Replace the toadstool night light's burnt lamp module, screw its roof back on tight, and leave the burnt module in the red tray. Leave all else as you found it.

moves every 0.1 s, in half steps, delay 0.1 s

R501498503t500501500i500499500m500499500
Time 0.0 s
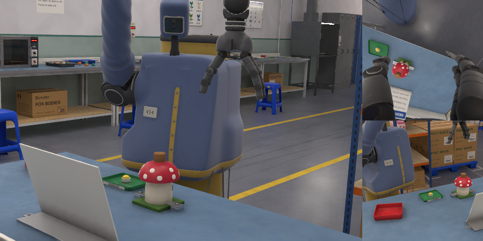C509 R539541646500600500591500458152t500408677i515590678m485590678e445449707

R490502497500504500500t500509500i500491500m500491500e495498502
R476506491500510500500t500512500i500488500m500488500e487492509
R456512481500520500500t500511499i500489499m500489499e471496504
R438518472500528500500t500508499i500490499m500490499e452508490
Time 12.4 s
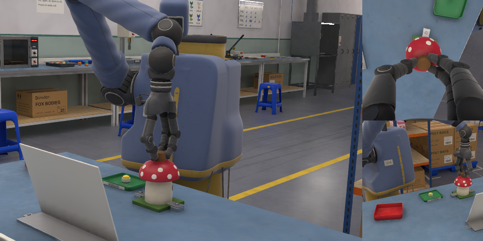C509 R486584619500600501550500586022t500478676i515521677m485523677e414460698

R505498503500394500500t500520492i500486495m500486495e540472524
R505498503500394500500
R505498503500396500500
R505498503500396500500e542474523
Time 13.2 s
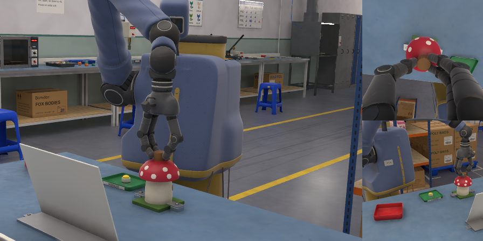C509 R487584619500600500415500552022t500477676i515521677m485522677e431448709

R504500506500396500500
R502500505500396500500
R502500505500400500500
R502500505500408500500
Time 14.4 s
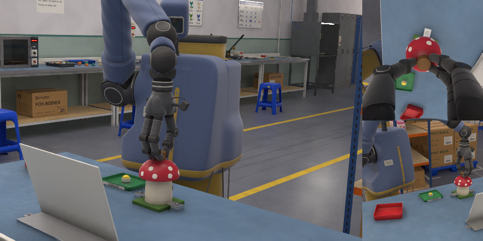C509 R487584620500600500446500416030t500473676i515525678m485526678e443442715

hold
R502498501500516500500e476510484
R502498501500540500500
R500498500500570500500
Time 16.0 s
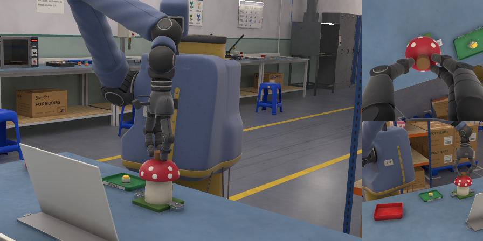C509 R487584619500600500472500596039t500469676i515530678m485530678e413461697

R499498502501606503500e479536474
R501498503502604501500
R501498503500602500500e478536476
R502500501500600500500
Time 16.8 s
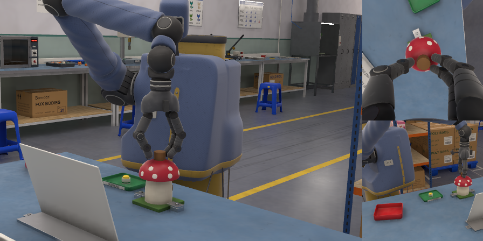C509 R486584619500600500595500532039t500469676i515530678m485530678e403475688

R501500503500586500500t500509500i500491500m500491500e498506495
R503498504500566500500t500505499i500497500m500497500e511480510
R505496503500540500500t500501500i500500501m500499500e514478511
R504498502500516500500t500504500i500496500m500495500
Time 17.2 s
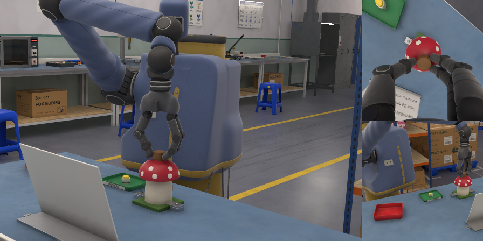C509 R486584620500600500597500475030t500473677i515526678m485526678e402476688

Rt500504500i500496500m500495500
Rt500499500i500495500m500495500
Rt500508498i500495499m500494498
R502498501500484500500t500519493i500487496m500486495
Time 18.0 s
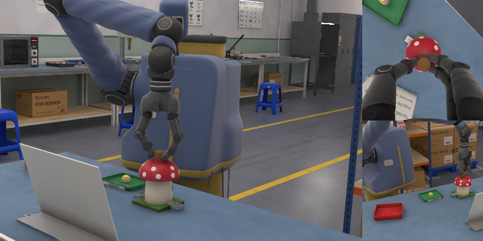C509 R486584620500600500600500490022t500478676i515522678m485522678e404472690

R502496501500396500500t500516494i500489496m500487496
R504496502500396500500t500517493i500488496m500486495e528466520
R504498502500396500500
R504496502500394500500
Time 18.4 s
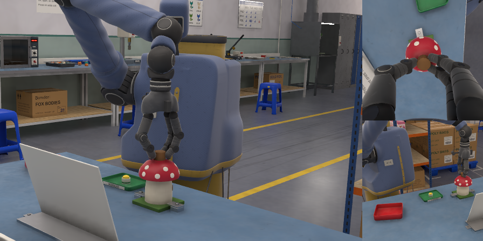C509 R486584619500600500585500553022t500477676i515522677m485522678e409465694

R504498502500396500500e532468522
R504498502498396499500
R504498502498396499500
R503498504500396500500e538472523
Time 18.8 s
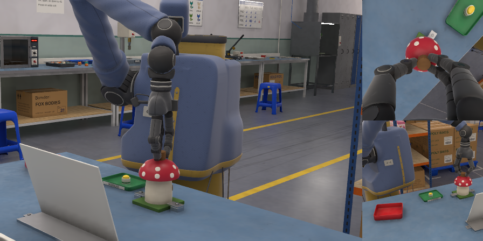C509 R486584619500600500514500599022t500477676i515522677m485522678e416458699

R503498504499396502500
R503498504499396502500t500518493
R503498504500396500500
R503498504500396500500e542476523
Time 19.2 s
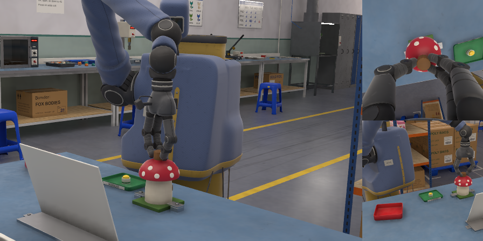C509 R487584619499600500441500581022t500477676i515522677m485522678e425451705

R503498504500396500500
R503498504500394500500
R503498504500394500500e547480522
R501498503500396500500
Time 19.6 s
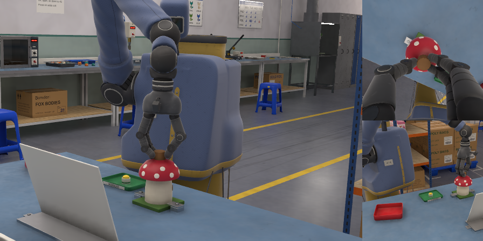C509 R487584619499600500401499516022t500477676i515522677m485522678e434446710

R501500503500396500500
R501500503501402498500e547488518
R501498503501410498500e529494509
R501500503500420500500t500512496i500492497m500491497e503502499
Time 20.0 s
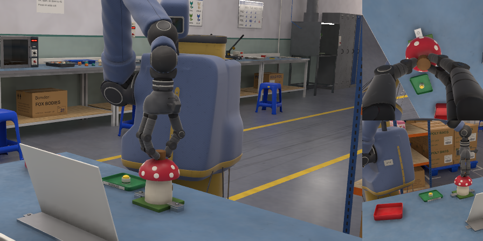C509 R487583620500600500417500444022t500477676i515522677m485522678e445442716

R501500503500432500500t500503499i500498499m500498499e483506490
R502498501500450500500t500499500i500501500m500501500e477508487
R502500501500474500500t500498500i500502500m500502500
Rt500497500i500503500m500503500
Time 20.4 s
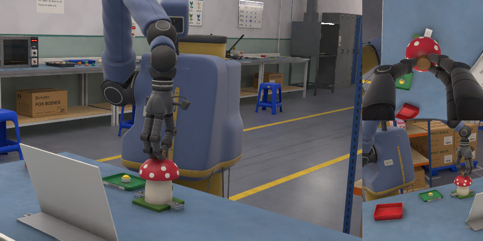C509 R487583620500600500454500411024t500476676i515523677m485523678e443442715

Rt500495500i500506500m500506500
R504498502500500500500t500494500i500506500
Rt500496500
R502496501500504500500
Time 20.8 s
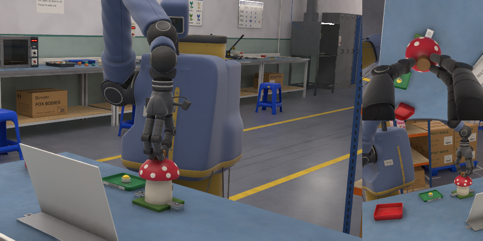C509 R487584620500600500458500409033t500472676i515527677m485527678e443442715

R502496501500524500500e470512483
R502498501500548500500
R500500500500574500500
R502498501500592500500
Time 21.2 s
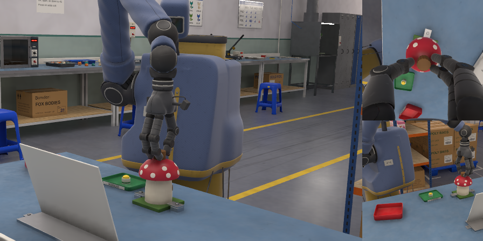C509 R487584620500600500443500418038t500469676i515530677m485530678e438444713

R504496502500602500500
R502496501499604502500
R503498499499602502500
R503498499500602500500
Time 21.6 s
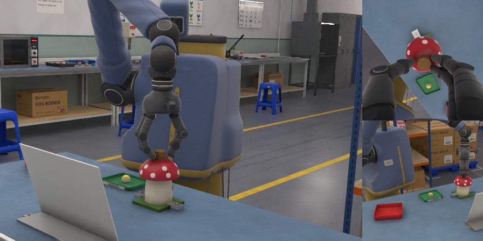C509 R487583620500600500403500476038t500469676i515530677m485530678e428448708

R502500501500604500500e465530472
R500500500502604501500
R502498501502602501500
R502498501500604500500
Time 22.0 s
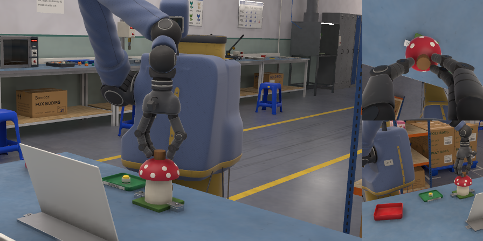C509 R487584619500600500409500542038t500469676i515530677m485530678e420455702

R500498500499604502500
R500498500499604502500e477532474
R502498501500602500500
R502498501500604500500
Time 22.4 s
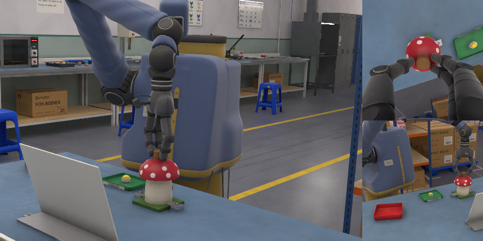C509 R487584619500600500472500596038t500469676i515530677m485530678e412462697

R500498500502602501500e479536474
R501498503502602501500
R501498503500602500500
R501498503500604500500e482536478
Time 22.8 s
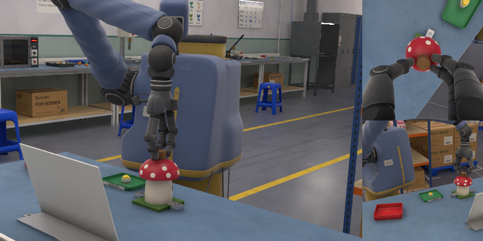C509 R486584619500600500546500589038t500469676i515530677m485530678e406469692

R501498503502604501500
R504498502502604501500
R502500501500600500500e485532480
R501500503500596500500t500503500i500498500m500498500
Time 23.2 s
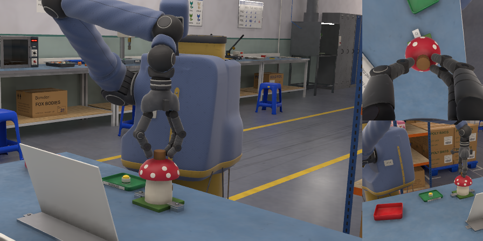C509 R486583619500600500595500531038t500469676i515530677m485530678e402477687

R503498504500580500500t500509500i500491500m500496500e501502498
R503498504500560500500t500504500e516476512
R505496504499536502500t500504500i500496500m500496500
Rt500499500i500502500m500496500e507492503
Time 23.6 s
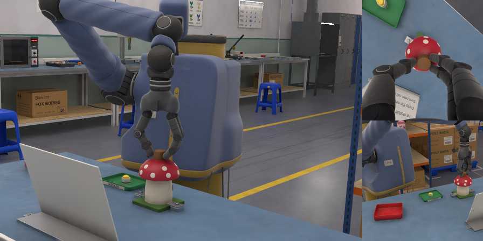C509 R486584620500600500596500473028t500475676i515524678m485527678e402477688

R501500498m500496500
Rt500501500i500500501m500501500
Rt500509497i500492498m500494498
Rt500516494i500487496m500489496
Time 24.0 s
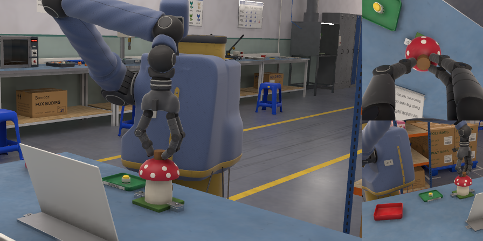C509 R486584620500600500594500467028t500474676i515525678m485524678e403475688

R504498502500490500500t500516494i500487496m500488496e506490505
R504496502500468500500t500518493i500485495m500487496e514476513
R504496502500442500500t500521491i500483494m500485495
R502496501500418500500t500523490i500482493m500484494e519474516
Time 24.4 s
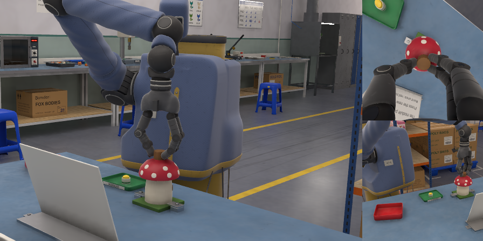C509 R486584620500600500597500477023t500477675i515522677m485522677e404472690

R502496501500404500500t500528488i500479492m500481493
R504496502500398500500t500530486i500477491m500478492
R502496501500394500500e528466520
R504496502500394500500
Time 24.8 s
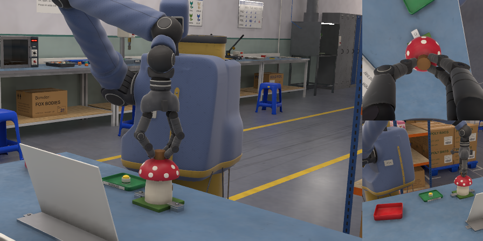C509 R486584619500600500591500542022t500477675i515522677m485522677e408467694

R504496502499394502500t500529486i500476490m500478491
R504496502499394502500e535468524
R503498504500394500500
R503498504500394500500e537468524
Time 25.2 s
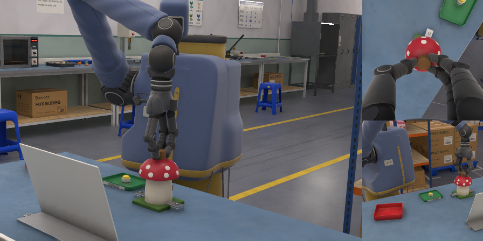C509 R486584619500600500535500594021t500478675i515522677m485521677e415459699

R503498504500394500500
R503498504500394500500
R503498504498396499500e542474524
R503498504498394499500
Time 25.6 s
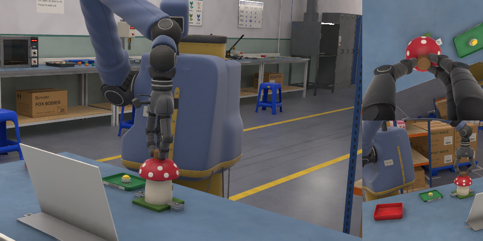C509 R487583619500600501459499591021t500478675i515522677m485521677e423452704

R501498503500394500500
R501498503500394500500
R501496503498396499500
R501496503498396499500e550478524
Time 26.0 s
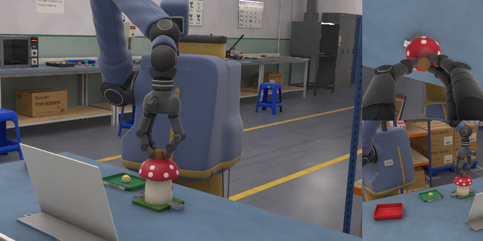C509 R487583619500600501407500536021t500478675i515522677m485521677e433447710

R502496501500396500500
R502496501500394500500
R502496501498396499500
R502496501498404499500e524494509
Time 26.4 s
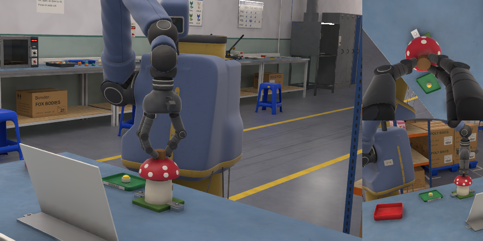C509 R487583620499600501408500460021t500478675i515522677m485521677e444442715

R502494501500414500500e499502497
R502494501501428498500e482506491
R502496501501442498500e475508488
R501496503500464500500e481506489
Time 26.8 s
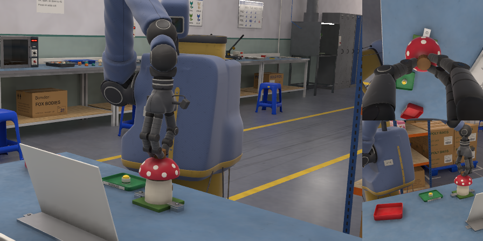C509 R487583620500600500450500413021t500478675i515522677m485521677e446441717

hold
R504498502
R504498502500500500500
hold
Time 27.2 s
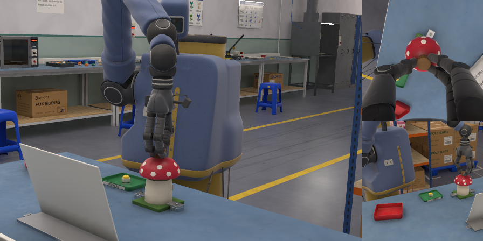C509 R487582620500600500465500406021t500478675i515522677m485521677e443442716

hold
R502486501e487504496
R502472501e472502498
R496458503500502500500e472496507
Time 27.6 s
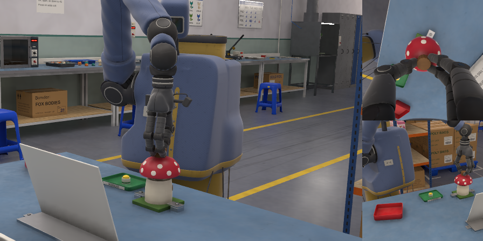C509 R487581620500600500465500406021t500478675i515522677m485521677e442442716

R487450505500506500500t500528487i500477491m500479492e481488517
R464458511500510500500t500526488i500479492m500481492e474486523
R433474515499516502500t500524489i500480492m500482493e456486523
R409494518500520500500t500523490i500481493m500483494e441490521
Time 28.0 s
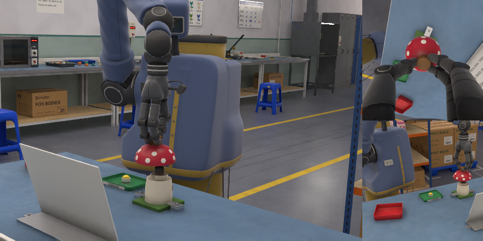C509 R481573621500600500460500408021t500478675i515522677m485522677e437439720

R399504520500522500500i500482493e437494521
R396510523500522500500t500522491e424502515
R400516523501522503500e409512505
R406530521501522503500m500484494e403524494
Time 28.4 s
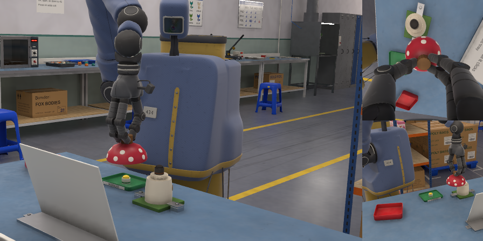C509 R460574625501600500446500416022t500477675i515522677m485522677e422438725

R414548518502522501500t500521491i500483494e402536482
R430568515501522503500e422540474
R448584511499520502500e434546462
R470586508499512502500e437556452
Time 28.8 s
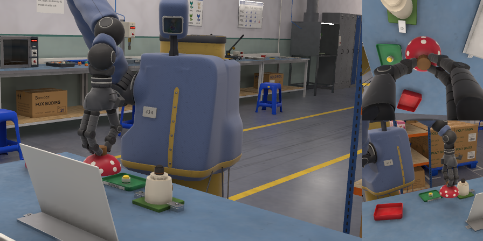C509 R442586629500600500433500426022t500477675i515522677m485522677e402444722

R484578506e454552453
R496562505
R501542503t500518493i500486495m500487495
R504524502t500507497i500494498m500494498
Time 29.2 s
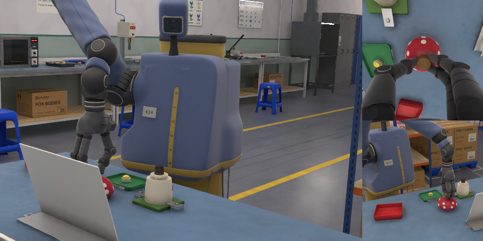C509 R438602630500600500430500428022t500477675i515522678m485522677e392454714

R502514501t500499500i500501500m500501500
R502506501t500498500i500502500m500502500
Rt500498500i500503500m500503500
Rt500497500i500504500m500504500
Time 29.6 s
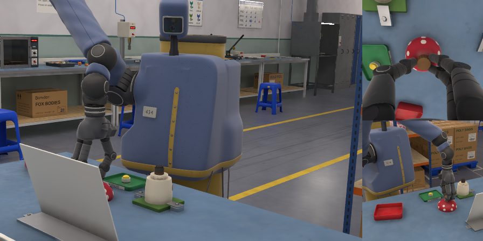C509 R438605630500600500430500428026t500475676i515524678m485524677e392456712

Rt500493500i500507500m500507500
hold
Rt500496501m500504501
R502492501t500498501
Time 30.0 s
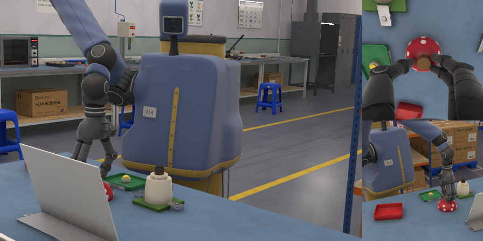C509 R438606630500600500430500428039t500469676i515531678m485530677e392456712

R502480501
R506462501t500501500m500499500
R513440500t500507498i500495499m500495499
R529428494500498500500t500501500i500499500m500499500
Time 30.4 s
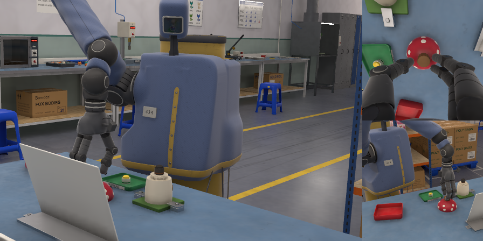C509 R439600630500600500430500428040t500468676i515531678m485531678e392454714

R556432489500496500500t500507498i500494499m500494498
R580446485502494501500t500498501i500500501m500500501
R595462481502494501500t500498501m500501501e565492480
R603476480500494500500m500502501e568498473
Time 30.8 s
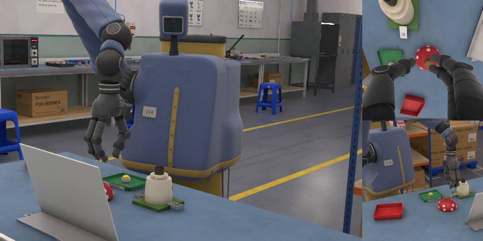C509 R451587627500600500433500426033t500472676i515528678m485528678e399449716

R603484480500494500500
R603488480500494500500
R600492481500494500500
R593498482498494499500
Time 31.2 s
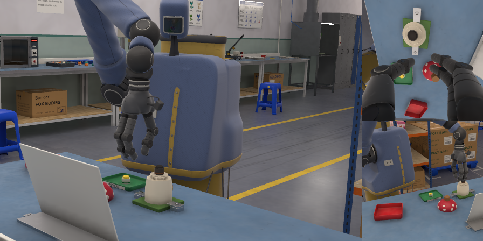C509 R473584623499600500436500423036t500470677i515529678m485529678e414449711

R575510487
R550524493
R524540496
R507542499
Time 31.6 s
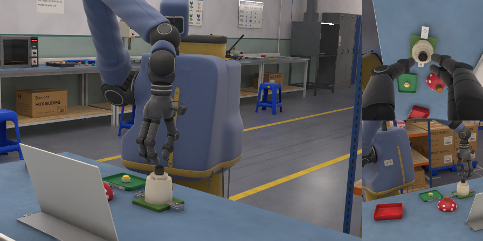C509 R486587620499600500438500422036t500470677i515529678m485529678e425452705

R502532501
R501518503t500507500i500493500m500493500
R501508503t500512500i500488500m500487500
Rt500512500i500487500m500487500
